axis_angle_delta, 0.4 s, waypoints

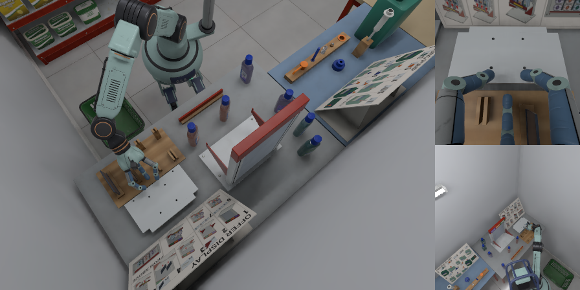R 573 -324 70, 68 18 -71, -12 -93 -35, 48, tips 0 -32 147, 28 16 147, -28 16 147. Base. Camera 854 -183 975, -31 15 -94, 41 91 1

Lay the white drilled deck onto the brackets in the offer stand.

position: 1.6 0.3 -2.4; rotation: 0.45 -0.89 0.10 0.3; gripper: 4.8; thumb: 0.0 0.0 0.0; index: 0.0 0.0 0.0; middle: 0.1 0.0 0.0
base: 0.0 0.0 0.0
